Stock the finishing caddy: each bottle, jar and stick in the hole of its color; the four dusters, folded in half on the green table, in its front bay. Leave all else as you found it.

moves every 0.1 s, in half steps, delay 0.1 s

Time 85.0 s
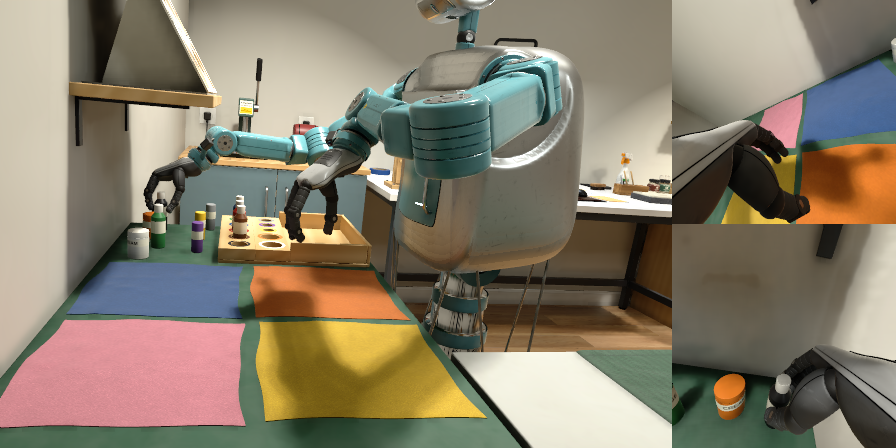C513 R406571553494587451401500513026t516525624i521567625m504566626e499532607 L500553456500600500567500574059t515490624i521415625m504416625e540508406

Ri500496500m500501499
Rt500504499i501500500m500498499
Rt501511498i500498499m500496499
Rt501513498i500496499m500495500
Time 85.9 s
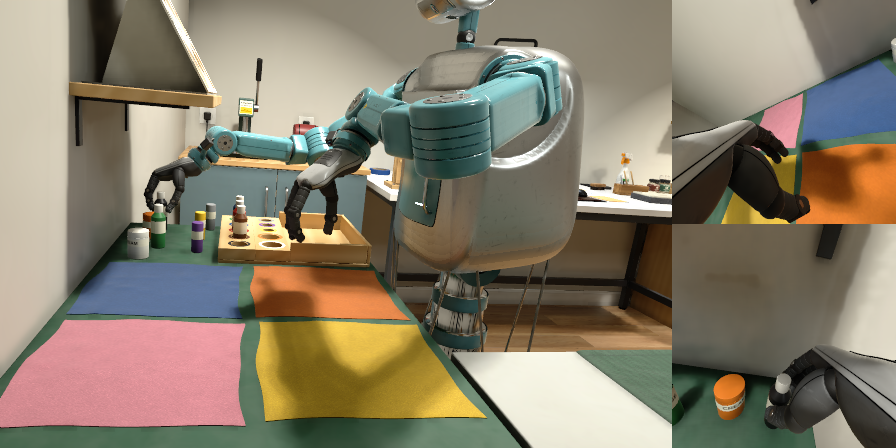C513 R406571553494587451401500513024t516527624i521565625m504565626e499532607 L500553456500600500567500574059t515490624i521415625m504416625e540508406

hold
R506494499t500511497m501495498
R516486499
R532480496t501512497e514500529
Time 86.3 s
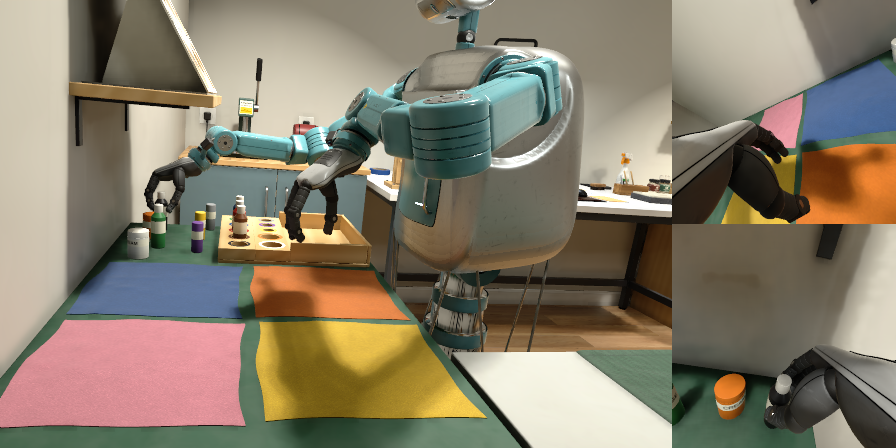C513 R407570553494587451401500513024t516526625i521565625m504565625e499532608 L500553456500600500567500574059t515490624i521415625m504416625e540508406

R547478492m500494498
R564474489i499494498
R576466490t501513497i499493498
R580456498
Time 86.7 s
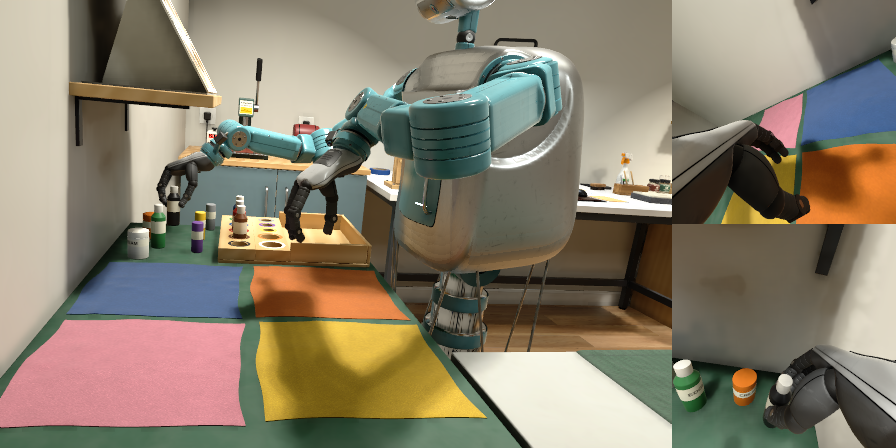C513 R416566551494587451401500513023t516527624i521565625m504565625e503533615 L500553456500600500567500574059t515490624i521415625m504416625e540508406

R579448502
R576444497
R573450483
R565464453
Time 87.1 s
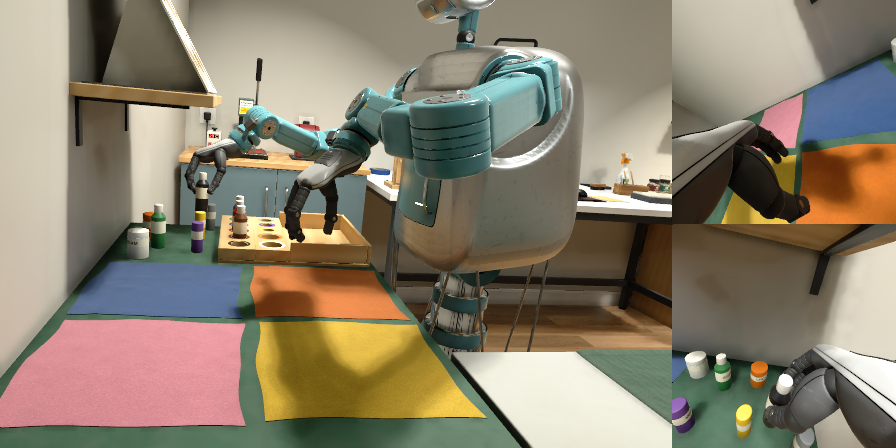C513 R433555551493587451401500513023t516527624i521565625m504565625e509532624 L500553456500600500567500574059t515490624i521415625m504416625e540508406

R555480426e484514464
R540492409e473520441
R528496402
R523500401
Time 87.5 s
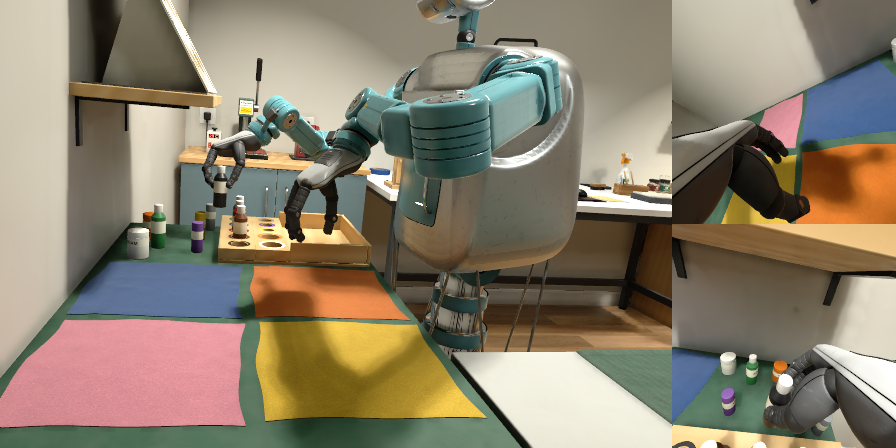C513 R445550537494587451401500513023t516527624i521565625m504565625e507534618 L500553456500600500567500574059t515490624i521415625m504416625e540508406

R524502404
R537506416
R550512433
R553520457
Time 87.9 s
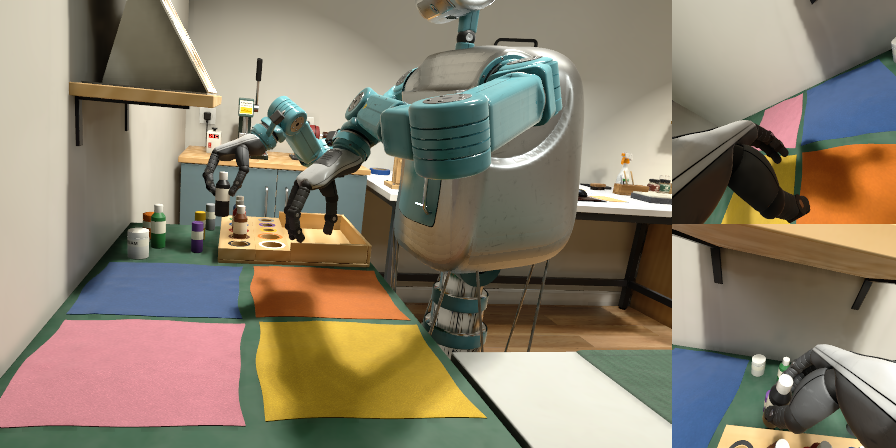C513 R451551517494587451401500513023t516527624i521565625m504565625e503539601 L500553456500600500567500574059t515490624i521415625m504416625e540508406

R547528475e517518490
R531536490e517514504
R514536498
R504530501
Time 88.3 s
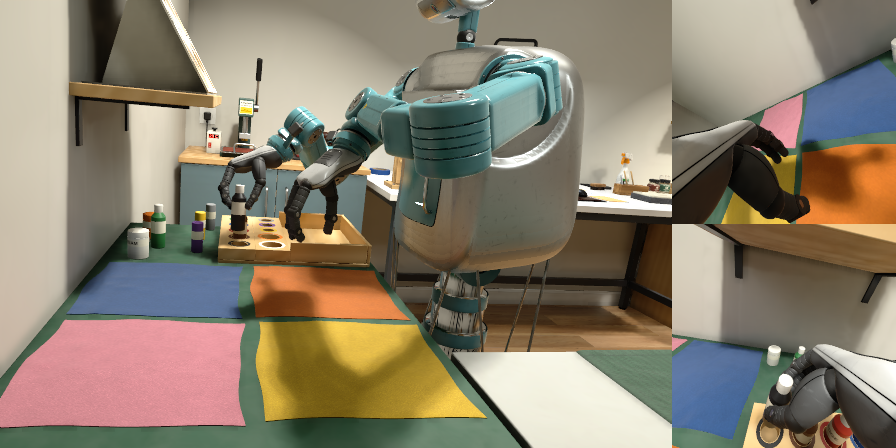C513 R461556511494587451401500513023t516527624i521565625m504565625e506543597 L500553456500600500567500574059t515490624i521415625m504416625e540508406

R502520501
R500512503
hold
hold
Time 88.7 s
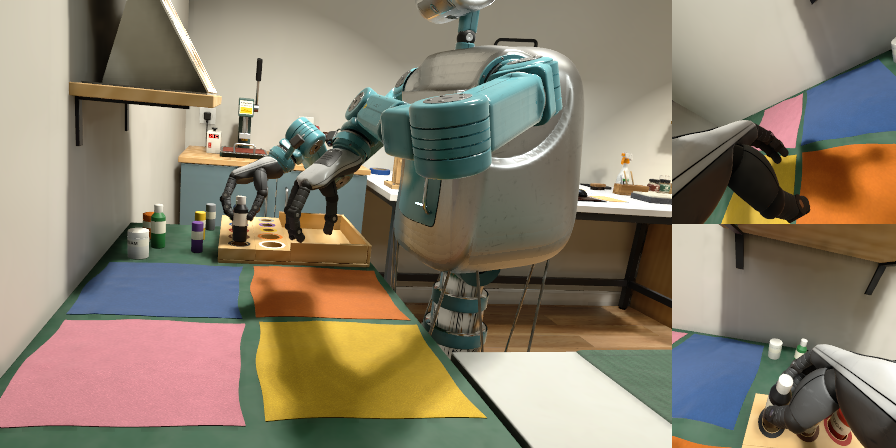C513 R462561511494587451401500513023t516527624i521565625m504565625e508545598 L500553456500600500567500574059t515490624i521415625m504416625e540508406

hold
R500498500502500501500t500513497m501493498
R501500498
R500500497504500501500
R500500497506500502500
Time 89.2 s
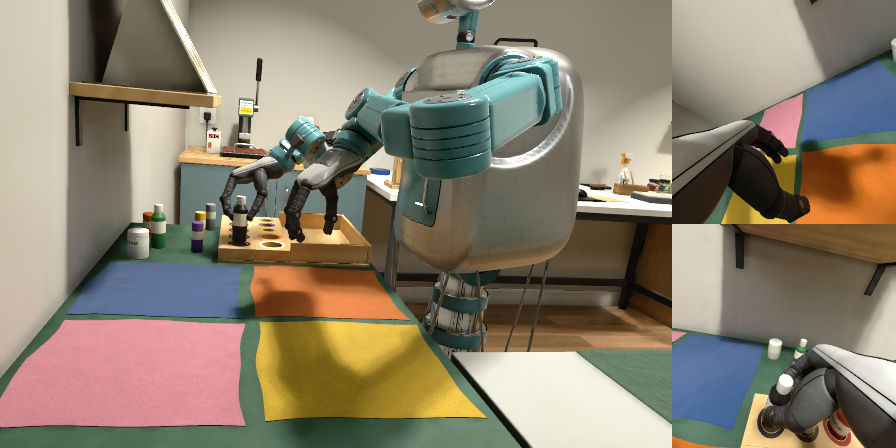C513 R461561511494587451401500513023t516526624i521565625m504565626e508545598 L500553456500600500567500574059t515490624i521415625m504416625e540508406

R500502497
R501508498
R502510501
R502510501
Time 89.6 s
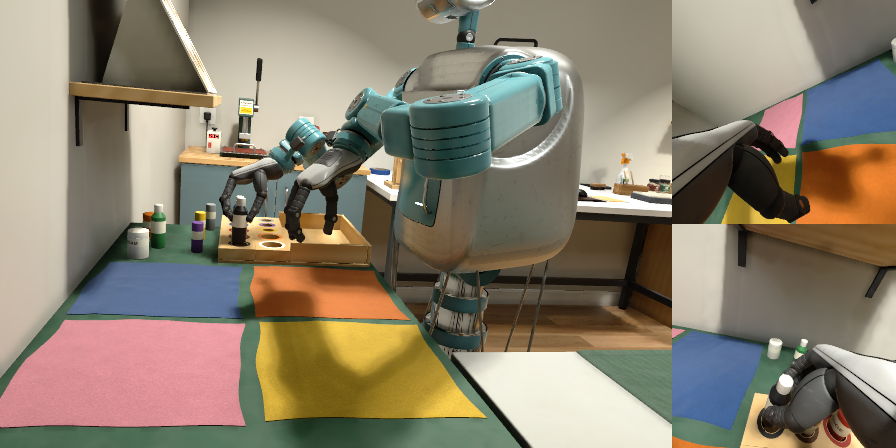C513 R461562511493588454401499513023t516526624i521565625m504565626e507545597 L500553456500600500567500574059t515490624i521415625m504416625e540508406

R500510500
R500510500
R500510500
R500510500
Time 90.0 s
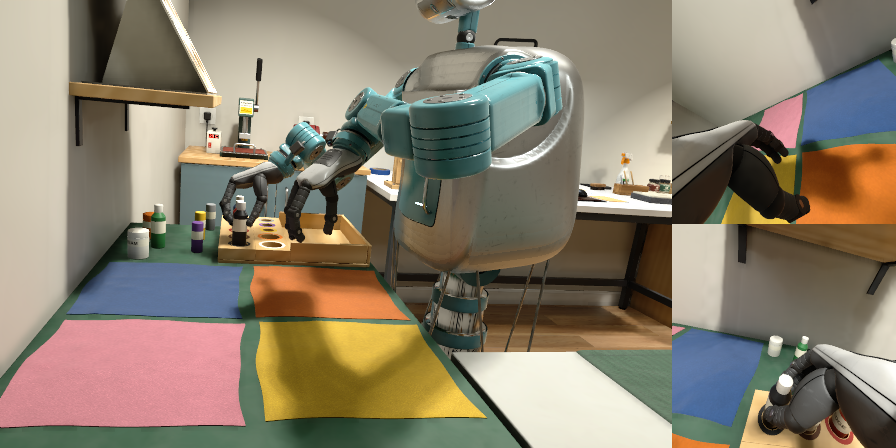C513 R461564511493588454401499513023t516526624i521565625m504565626e508546597 L500553456500600500567500574059t515490624i521415625m504416625e540508406

R500510500
R500510500
R500510500
R500510500i500494499m500493497
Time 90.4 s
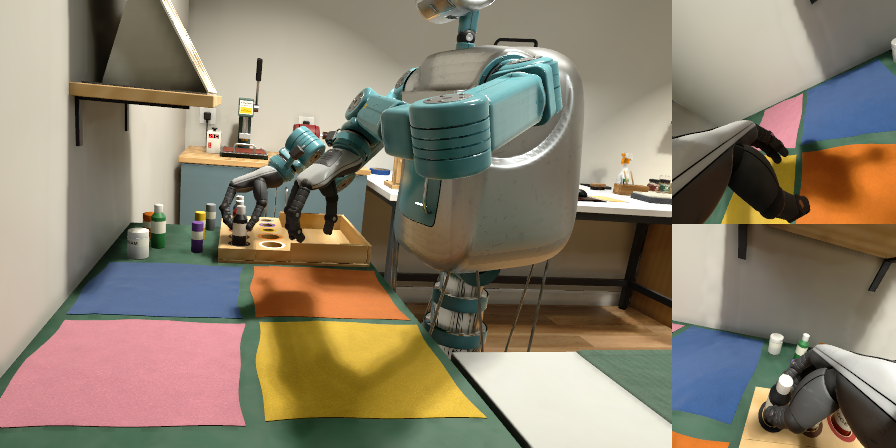C513 R461567511493588454401499513023t516526624i521565625m504565626e509546597 L500553456500600500567500574059t515490624i521415625m504416625e540508406

R500510500
R500510500
R500510500
R500510500
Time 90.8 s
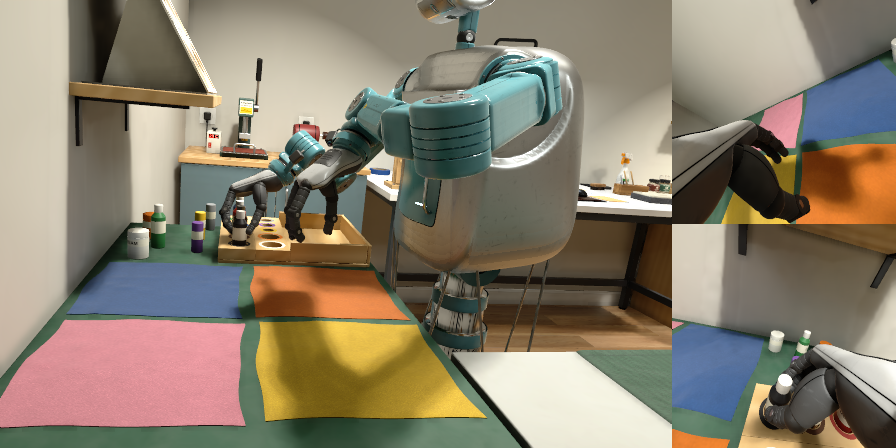C513 R461569511493588454401499513023t516526624i521565625m504564625e510547598 L500553456500600500567500574059t515490624i521415625m504416625e540508406

R500512503
R499500502
hold
R500500500
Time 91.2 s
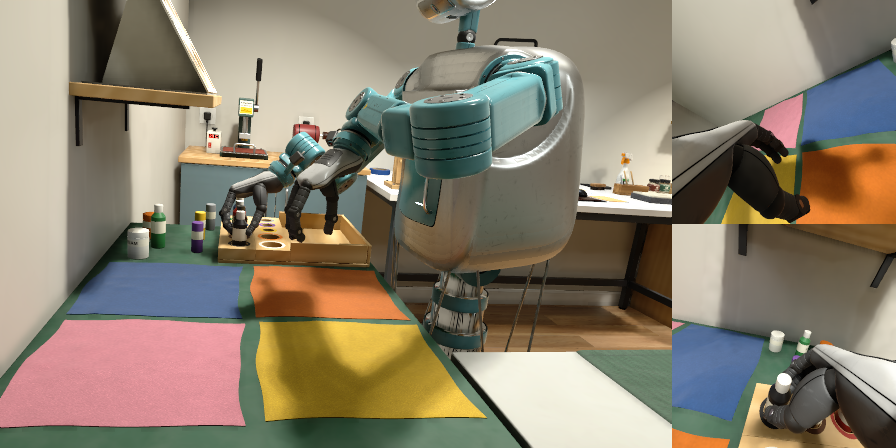C513 R461569511493588454401498513023t517526624i521565625m504564625e510547598 L501553456500600500567500574059t515490624i521415625m504416625e540508406

hold
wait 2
Rt500508498i500496499m500496498
Rt500501500i500499500m500499500
Rt500499500i500501500m500501500
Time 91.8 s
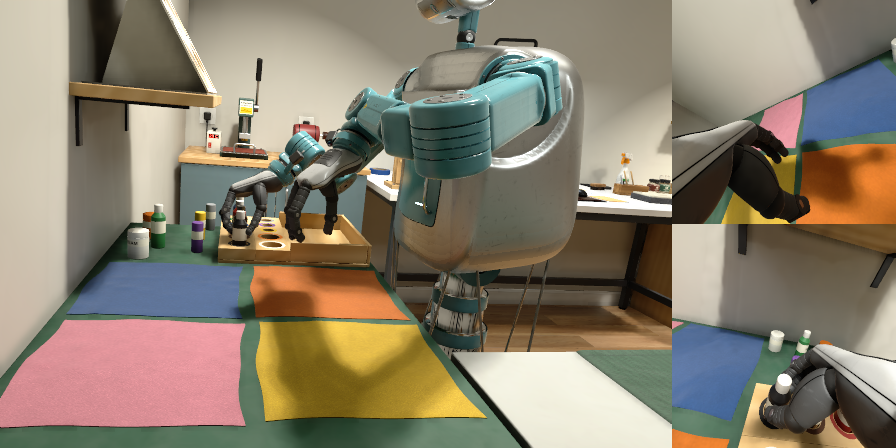C513 R461569511493588454401499513023t516526624i521565625m504564625e510547598 L500553456500600500567500574059t515490624i521415625m504416625e540508406

Rt500499500i500502500m500502500
Rt500498500i500502500m500502500
Rt500498500i500503500m500503500
Rt499494500i500507500m500508500
Rt499493500i500509500m500510500
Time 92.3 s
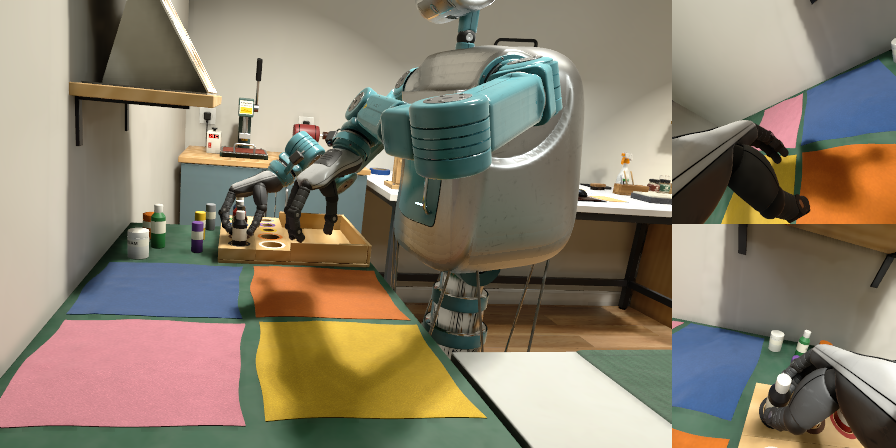C513 R461569511493588454401499513029t517523625i522568625m504567625e510547598 L500553456500600500567500574059t515490624i521415625m504416625e540508406

hold
hold
hold
hold
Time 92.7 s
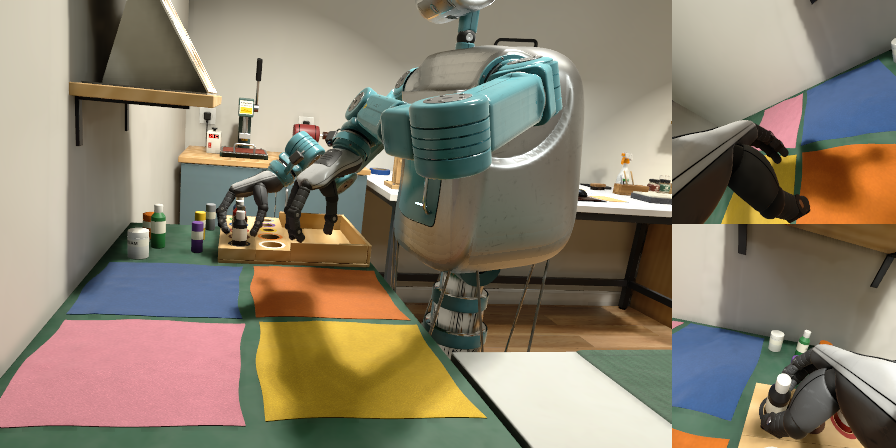C513 R461569511493588454401499513045t516517625i522577625m504577625e510547598 L500553456500600500567500574059t515490624i521415625m504416625e540508406

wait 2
R499490502
R500478503t500499500i500502500m500501500
R500460503498498499500
R497446505496498499500t500498500m500502500
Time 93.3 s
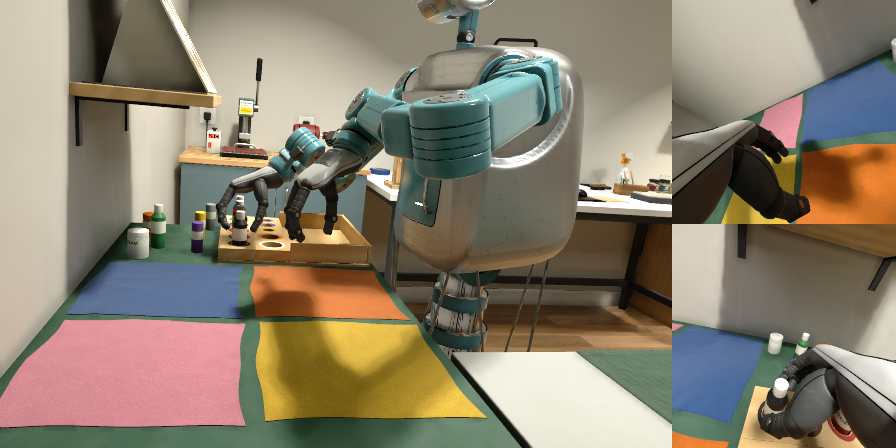C513 R462566511493588454401499513046t516516625i522578625m504578625e510547598 L500553456500600500567500574059t515490624i521415625m504416625e540508406

R478442514496500499500
R460450525496500499500
R436470538e476468527
R420492544
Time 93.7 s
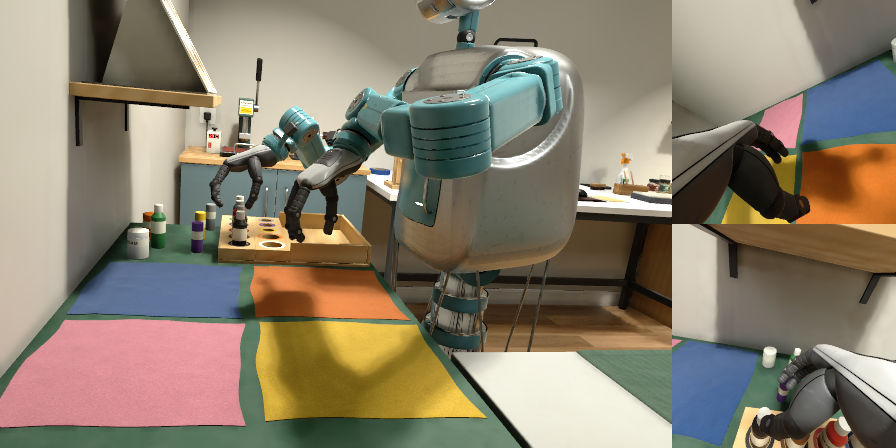C513 R456555515494587451401500512049t515515625i522578625m504579625e506543599 L500553456500600500567500574059t515490624i521415625m504416625e540508406

R413506543
R412514541
R417524534500500500500
R420534529
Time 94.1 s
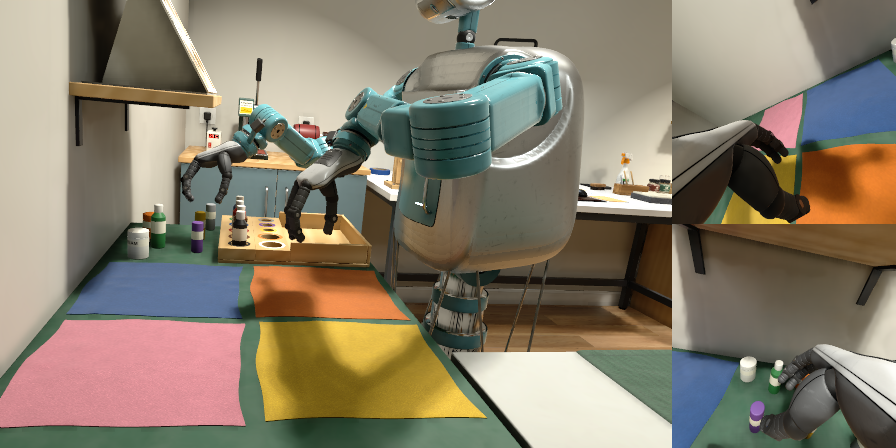C513 R437556524494587451401500512049t515515625i522579625m504579625e502538604 L500553456500600500567500574059t515490624i521415625m504416625e540508406

R424540520
R430538509
R445534488
R459532468
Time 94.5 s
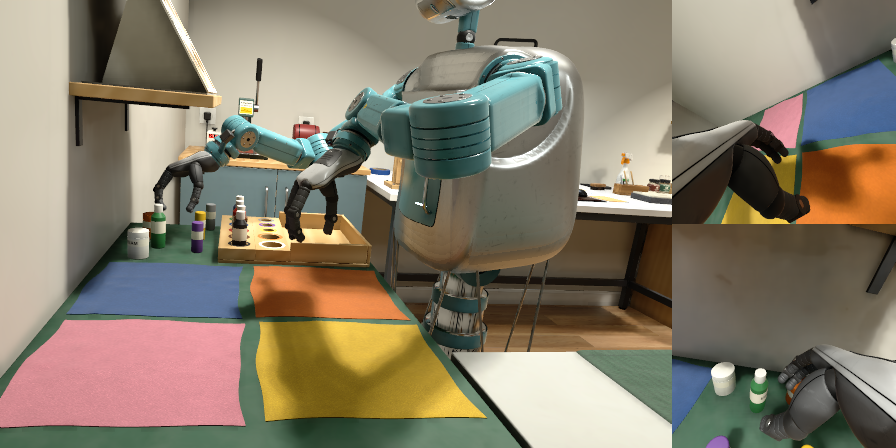C513 R421564527495587451401500512049t515515625i522579625m504579625e499536601 L500553456500600500567500574059t515490624i521415625m504416625e540508406

R474528457
R486522461
R495516469
R498510479
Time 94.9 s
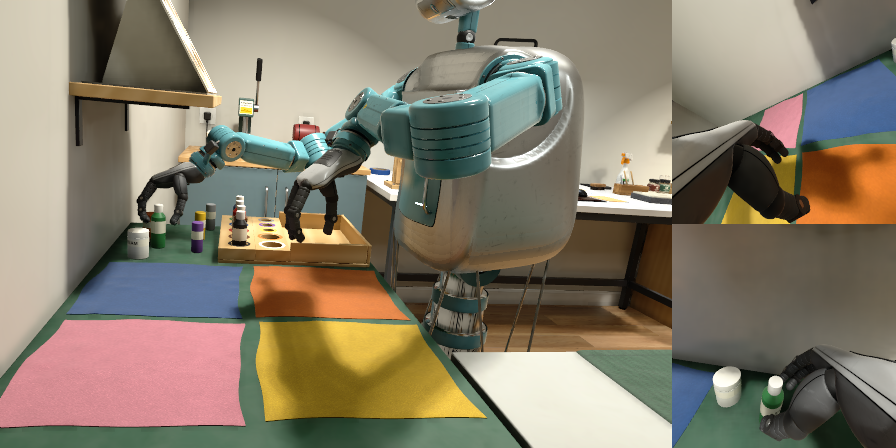C513 R416570519494587451401500512049t515515625i522579625m504579625e497535591 L500553456500600500567500574059t515490624i521415625m504416625e540508406

R500504490
R500502497
hold
hold
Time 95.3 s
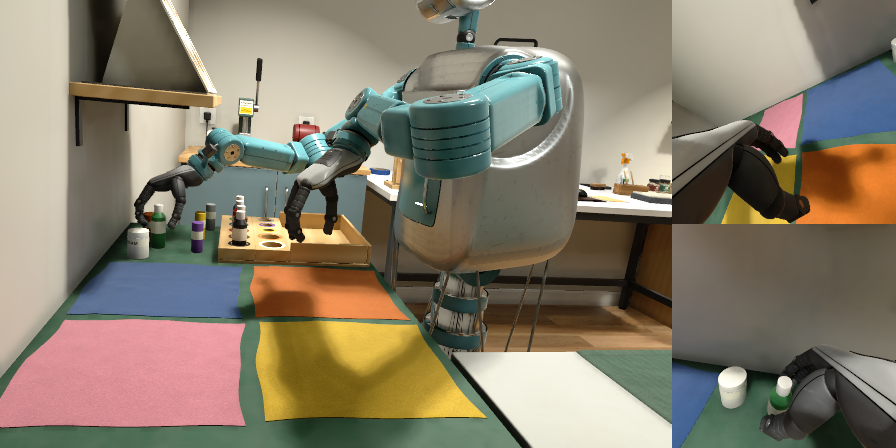C513 R416571517494587451401500512049t515515625i522579625m504579625e497535589 L500553456500600500567500574059t515490624i521415625m504416625e540508406

Rt500504500i499497500m500497500
Rt500506500i499495500m500495500
Ri500495500m500495500
Rt500505500i500495500m500495500
Rt500505500i500495500m500495500
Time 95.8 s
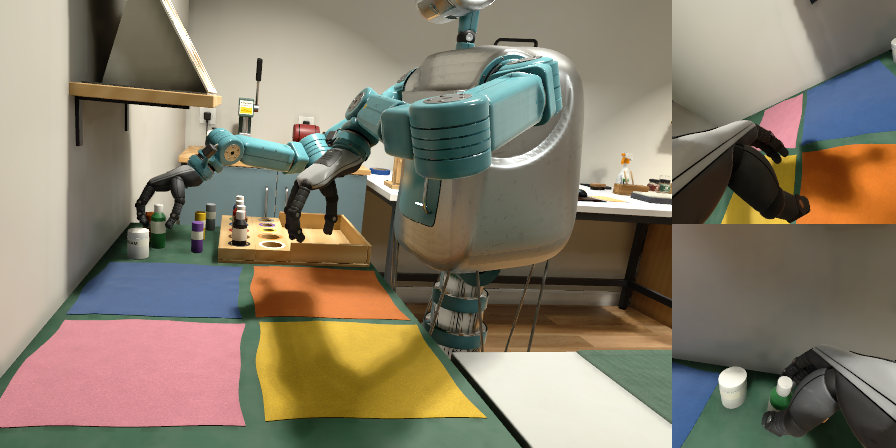C513 R416571517494587451401500512039t516520625i521574625m504574625e497535589 L500553456500600500567500574059t515490624i521415625m504416625e540508406

Rt499505500i500495500m500495500
Rt499505500i500495500m500495500
Rt500505500i500495500m500495500
Rt500506500i500495500m500495500
